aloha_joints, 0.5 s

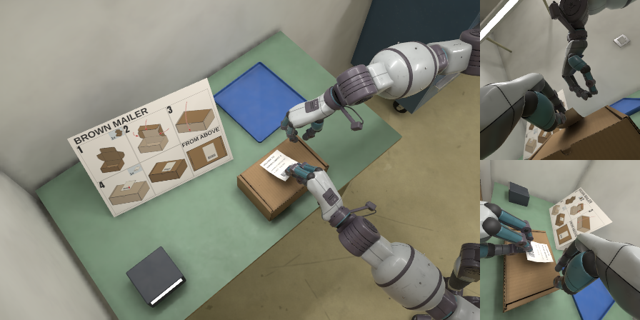R joints 69 39 -52 95 44 -70 30, 808 -167 150, 0 0 -100, 97 25 0, 12, tips 21 42 153, 30 74 155, 6 75 155. L joints 32 6 -20 96 51 -16 -37, 799 -51 138, 72 -45 -53, -45 27 -85, 0, tips 22 -49 152, 30 -65 154, 6 -65 154. Torso joints 519. Base. Camera 817 481 1245, 12 -43 -90, -97 -26 -1
[0.556, 0.109, -0.353, 1.678, 0.882, -0.274, -0.649, 0.00, 0.022, -0.049, 0.152, 0.030, -0.065, 0.154, 0.006, -0.065, 0.154, 1.213, 0.682, -0.908, 1.665, 0.766, -1.230, 0.528, 0.10, 0.021, 0.042, 0.153, 0.030, 0.074, 0.155, 0.006, 0.075, 0.155, 0.519, 0.000, 0.000, 0.000]

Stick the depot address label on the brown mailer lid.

[0.531, 0.094, -0.328, 1.684, 0.835, -0.326, -0.632, 0.00, 0.024, -0.060, 0.149, 0.029, -0.058, 0.151, 0.007, -0.062, 0.152, 1.261, 0.543, -0.956, 1.493, 0.714, -1.186, 0.518, 0.10, 0.021, 0.042, 0.153, 0.030, 0.074, 0.155, 0.006, 0.075, 0.155, 0.519, 0.000, 0.000, 0.000]
